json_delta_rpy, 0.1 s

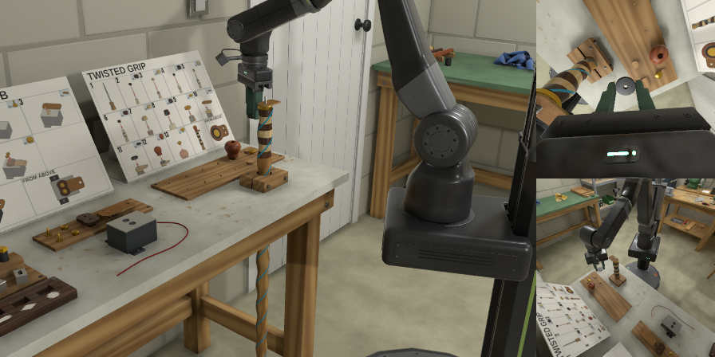R 532 -188 163, 0 0 -100, 62 -78 0, 33. Base. Camera 169 1306 600, 20 -91 -37, -98 -22 2

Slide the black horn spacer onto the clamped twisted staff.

{"arm": {"position": {"x": -2.3, "y": 4.1, "z": 19.2}, "rotation": {"roll": -0.1, "pitch": -0.2, "yaw": 3.6}, "grip": 0.00}}
